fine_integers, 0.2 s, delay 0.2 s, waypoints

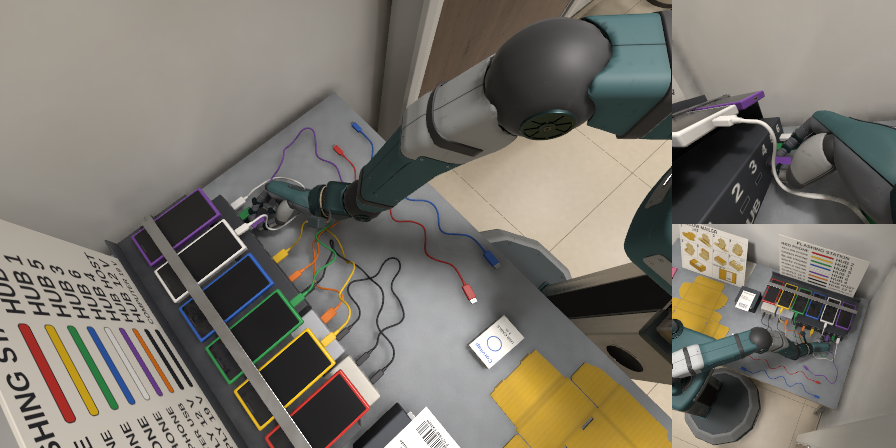R 557 505 38, 10 83 -55, 99 -6 9, 2, tips 13 36 123, 16 61 125, 6 45 62. Base. Camera 255 501 719, 27 -16 -95, -64 -77 -5
55676,50458,3795,-16689,-16426,-9919,192,1267,3627,12305,1631,6104,12539,612,4535,6234,0,0,0

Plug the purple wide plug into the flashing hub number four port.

55612,50723,3892,-17362,-16685,-8445,0,1677,5138,11793,1896,4218,11823,601,4445,6324,-1,1,-2
